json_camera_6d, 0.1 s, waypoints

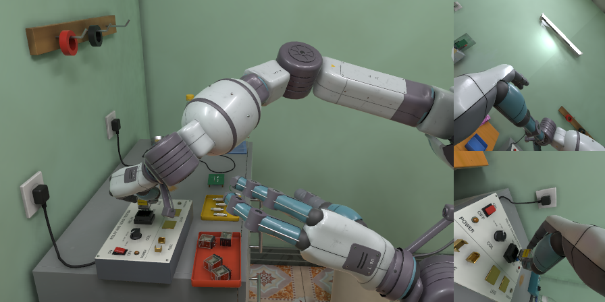R -211 116 981, 6 39 92, -100 -5 8, 12, tips 22 34 153, 23 78 155, 9 56 78. L 67 62 560, -61 -39 70, 71 13 69, 119, tips 21 13 152, 30 -130 154, 6 -130 154. Camera 1405, -1 -93 -37
{"right": {"position": [-0.211, 0.116, 0.981], "rotation": [-0.073, 0.920, -0.384, -0.996, -0.045, 0.081], "gripper": 0.012, "thumb": [0.022, 0.034, 0.153], "index": [0.023, 0.078, 0.155], "middle": [0.009, 0.056, 0.078]}, "left": {"position": [0.067, 0.062, 0.560], "rotation": [0.360, -0.913, -0.194, 0.709, 0.133, 0.692], "gripper": 0.119, "thumb": [0.021, 0.013, 0.152], "index": [0.030, -0.130, 0.154], "middle": [0.006, -0.130, 0.154]}}

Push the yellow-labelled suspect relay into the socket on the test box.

{"right": {"position": [-0.212, 0.126, 0.985], "rotation": [-0.084, 0.869, -0.487, -0.996, -0.058, 0.069], "gripper": 0.000, "thumb": [0.023, 0.045, 0.151], "index": [0.024, 0.067, 0.152], "middle": [0.009, 0.054, 0.079]}, "left": {"position": [0.068, 0.062, 0.560], "rotation": [0.360, -0.913, -0.193, 0.709, 0.133, 0.693], "gripper": 0.119, "thumb": [0.021, 0.013, 0.152], "index": [0.030, -0.130, 0.154], "middle": [0.006, -0.130, 0.154]}}
